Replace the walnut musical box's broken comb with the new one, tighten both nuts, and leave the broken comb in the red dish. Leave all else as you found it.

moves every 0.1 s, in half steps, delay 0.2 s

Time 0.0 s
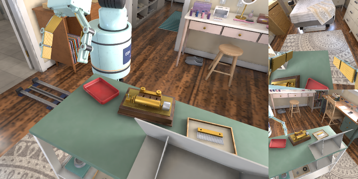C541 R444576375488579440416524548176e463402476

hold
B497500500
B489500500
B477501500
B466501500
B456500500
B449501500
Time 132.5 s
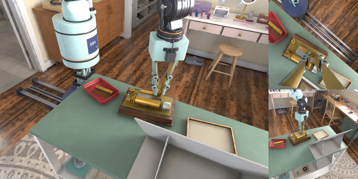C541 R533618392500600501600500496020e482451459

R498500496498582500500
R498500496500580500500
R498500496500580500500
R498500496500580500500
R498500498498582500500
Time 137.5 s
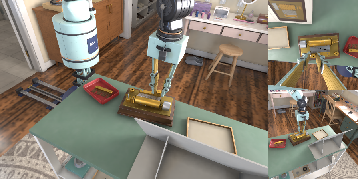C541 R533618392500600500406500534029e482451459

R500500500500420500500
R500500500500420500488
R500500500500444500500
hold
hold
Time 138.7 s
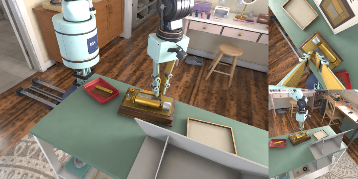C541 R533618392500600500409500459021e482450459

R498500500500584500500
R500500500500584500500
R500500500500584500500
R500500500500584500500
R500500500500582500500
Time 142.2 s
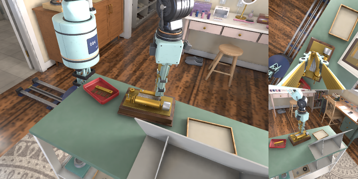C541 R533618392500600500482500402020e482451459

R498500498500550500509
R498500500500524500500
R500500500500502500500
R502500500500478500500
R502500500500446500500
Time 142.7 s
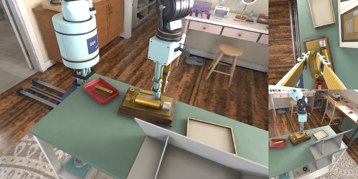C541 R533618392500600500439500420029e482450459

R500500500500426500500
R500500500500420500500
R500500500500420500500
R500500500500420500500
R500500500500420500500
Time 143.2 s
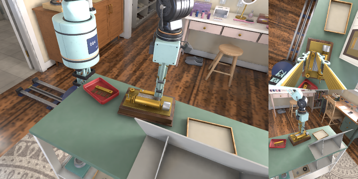C541 R533618392500600500500500400029e482451459

R500500500500420500500
R500500500500420500500
R500500500500420500500
R500500500500420500500
R500500500500420500500
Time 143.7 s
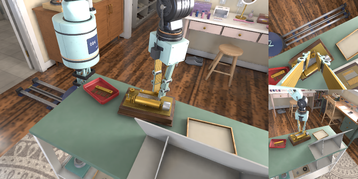C541 R533618392500600500564500423029e482451459

R500500500500420500500
R500500500500420500500
R500500500500420500500
R500500500500420500500
R500500500500420500500
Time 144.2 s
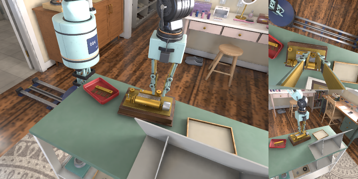C541 R533618392500600500599500489029e482451459

R500500500500420500500
R500500500500420500500
R500500500500420500500
R500500500500420500500
R500500500500420500500
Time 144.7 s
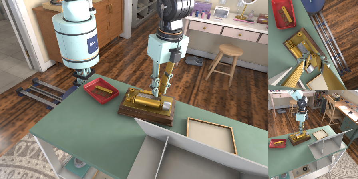C541 R533618392500600500579500561029e482451459

R500500500500420500500
R500500500500422500500
R500500500500422500500
R500500500500420500500
R500500500500420500500
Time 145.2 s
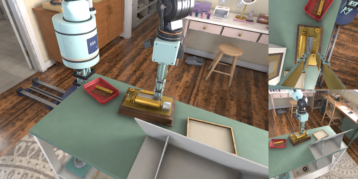C541 R533618392500600500516500599029e482451459

R500500500500420500500
R500500500500420500500
R500500500500420500500
R500500500500420500500
R500500500500420500500
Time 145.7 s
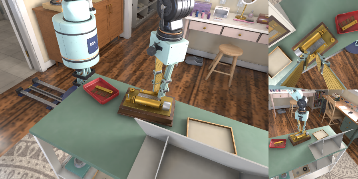C541 R533618392500600500437500578029e482451459

R500500500500420500500
R500500500500420500500
R500500500500420500500
R500500500500420500500
R500500500500420500500
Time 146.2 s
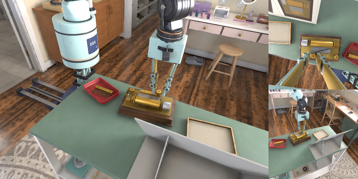C541 R533618392500600500401500512029e482451459

R500500500500422500488
R498500500500444500500
hold
R500500500500500500500
hold
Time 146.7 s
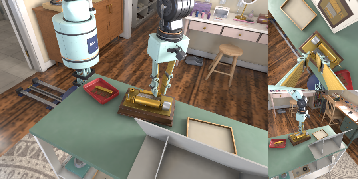C541 R533618392500600500410500457021e482450459

hold
R498500498500500500495
hold
hold
R500500500500536500500
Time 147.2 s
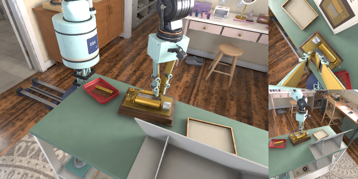C541 R533618392500600500409500459020e482451459

R500500500500570500500
R498500500500582500500
R498500500500582500500
R500500500500582500500
R500500500500582500500
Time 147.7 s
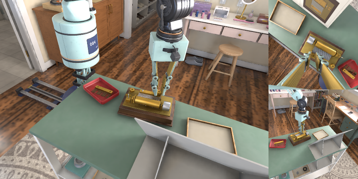C541 R533618392500600500400500507020e482451459

R500500498500582500500
R500500498500582500500
R500500498500580500500
R500500498500580500500
R500500498500580500500
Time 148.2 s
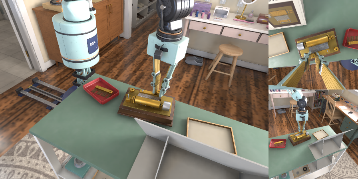C541 R533618392500600500434500575020e482451459

R500500498500580500500
R500500498500582500500
R500500498500582500500
R500500498500582500500
R500500498500582500500
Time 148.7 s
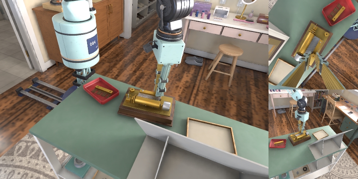C541 R533618392500600500505500600020e482451459

R500500498500582500500
R500500498500582500500
R500500498500582500500
R500500498500582500500
R500500498500582500500
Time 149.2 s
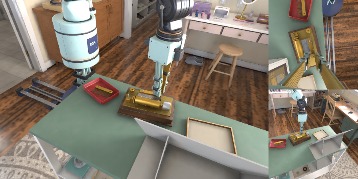C541 R533618392500600500574500567020e482451459

R500500498500582500500
R500500498500582500500
R500500498500582500500
R500500498500582500500
R498500498500582500500
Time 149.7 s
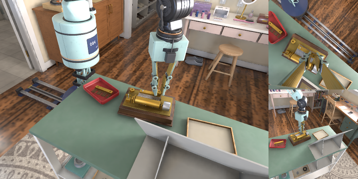C541 R533618392500600500600500496020e482451459

R498500498500580500500
R498500498500580500500
R498500498500580500500
R498500498500580500500
R498500498500580500500
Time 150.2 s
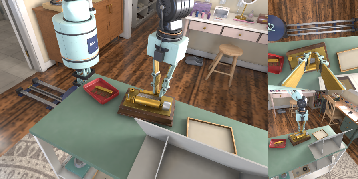C541 R533618392500600500568500427020e482451459

R498500498500582502500
R498500498500582502500
R498500498500582500500
R498500498498582500500
R498500498498582500500
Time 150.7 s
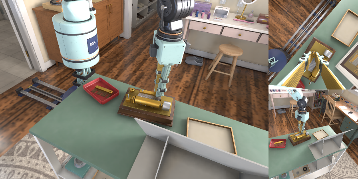C541 R533618392500600500490501400020e482451459

R498500498500572502510
R498500498500550500509
R498500498500524500500
R498500498500502500500
R502500500500476500500
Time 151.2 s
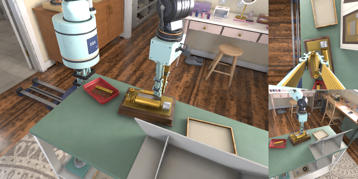C541 R533618392500600500440500420024e482451459

R502500502498446500500
R500500502498426500500
R500500500500420500500
R500500500500420500500
R500500500500420500500
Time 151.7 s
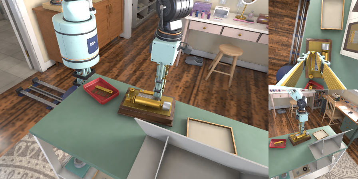C541 R533618392500600500485500401029e482450459

R500500500500420500500
R500500500500420500500
R500500500500420502500
R500498500500420502500
R500500500500420500500
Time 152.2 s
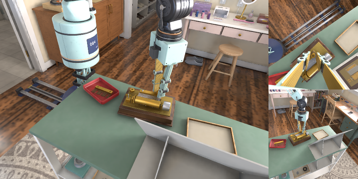C541 R533618392500600500551500414029e482451459

R498500500500420500500
R500500500500420500500
R502500500500420500500
R500500500500420500500
R500500500500420500500
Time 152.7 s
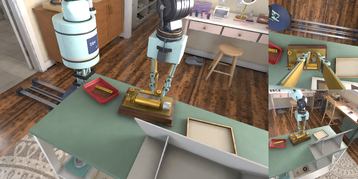C541 R533618392500600500597500474029e482450459

R500500500500420500500
R500500500500420500500
R500500500500420500500
R500500500500420500500
R500500500500422500500
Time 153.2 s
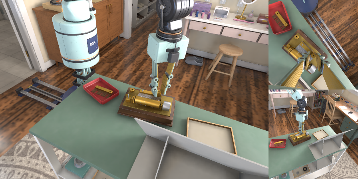C541 R533618392500600500584500555029e482450459

R500500500500422500500
R500500500500420500500
R500500500500420500500
R500500498500420500500
R500500498500420500500
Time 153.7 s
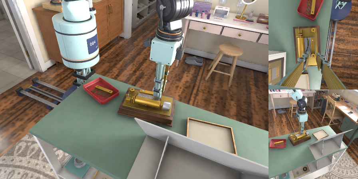C541 R533618392500600500523500597029e482451459

R500500500500420500500
R500500502498420500500
R500500500498420500500
R500500500500420500500
R500500500500420500500
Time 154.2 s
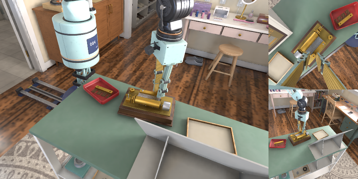C541 R533618392500600500456500590029e482450459

R500500500500420500500
R500500500500420500500
R500500500500420500500
R500500500500420500500
R500500500500422500500
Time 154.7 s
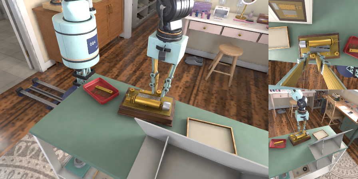C541 R533618392500600500406500534029e482451459

R500500500500422500500
R500500500500420500484
R500500500500442500500
R500500500500478500500
R500500500500500500500
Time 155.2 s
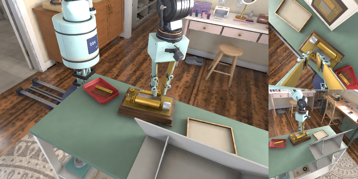C541 R533618392500600500408500462029e482451459

hold
hold
hold
R498500500500500500490
hold
hold
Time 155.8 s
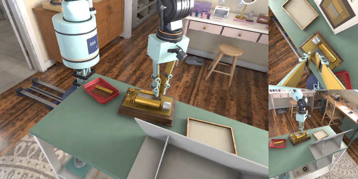C541 R533618392500600500409500459021e482451459

R500500500500536500500
R500500500500570500500
R498500500500582500500
R498500500500582500500
R500500500500582500500
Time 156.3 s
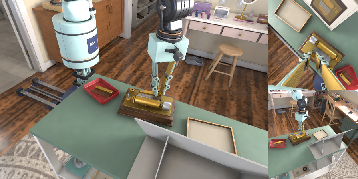C541 R533618392500600500400500491021e482451459

R500500500500582500500
R500500500500582500500
R500500500500582500500
R500500500500582500500
R500500500500582500500
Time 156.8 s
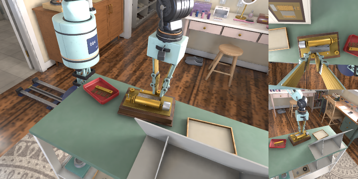C541 R533618392500600500423500564021e482451459

R500500498500582500500
R500500498500582500500
R500500498500582500500
R500500498500582500500
R500500498500580500500
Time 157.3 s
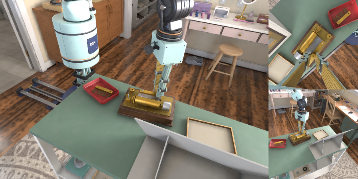C541 R533618392500600500491500600021e482451459

R500500498500582500500
R500500498500582500500
R500500498500582500500
R500500498500582500500
R500500498500582500500
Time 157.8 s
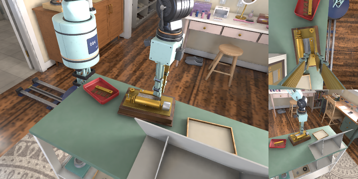C541 R533618392500600500563500577021e482451459

R500500498500582500500
R500500498500578500500
R500500500500474500500
R500500502500442500500
hold
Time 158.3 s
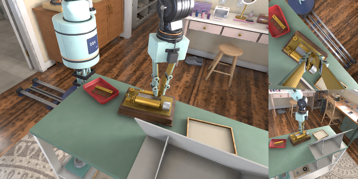C541 R533618392500600500596500527020e483451459

hold
hold
R498500502500528500500
R498500502500556500500
R500500502500566500500
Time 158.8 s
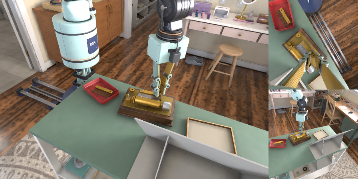C541 R533618392500600500593500536019e482451459

R500500502500566500500
R500500502502566500500
R500500502502566500500
R500500500500566500500
R500500502500566500500
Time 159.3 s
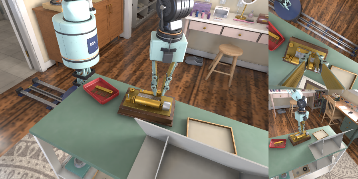C541 R533618392500600501597500476019e482451459

R500500500500568500500
R500500500502564500500
R500500500500540500500
hold
hold
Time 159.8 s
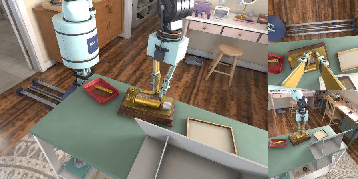C541 R533618392500600501572501431020e483451459

hold
R500500500500502500512
hold
hold
hold
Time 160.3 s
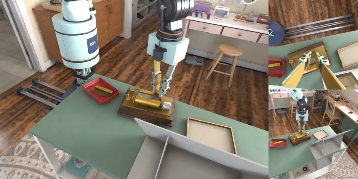C541 R533618392500600500571500429024e482451459

hold
hold
R500492500500498500500
R500476500500496500500
R496466502500480500500
R487468505500456500500
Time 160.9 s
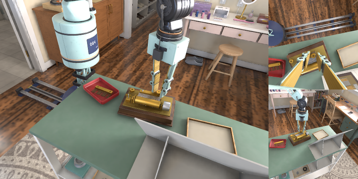C541 R533616392500600500571500430033e482450460

R479480508500438500500
R471492511502430500500
R466498513502428502500
R463500512500426500500
R460500514500426500500
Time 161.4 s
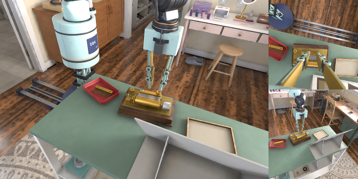C541 R527611394500600500598500479033e477444462

R458500514500426502500
R460500514500426502500
R460500516502426502500
R460500514502426502500
R460500514502426502500
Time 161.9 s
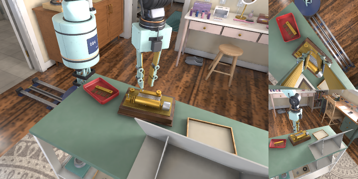C541 R516611398501600500588500547033e471439464

R461498512500426502500
R463500512500426500500
R471506511502426500500
R477512508502426502500
R483518504500428502500
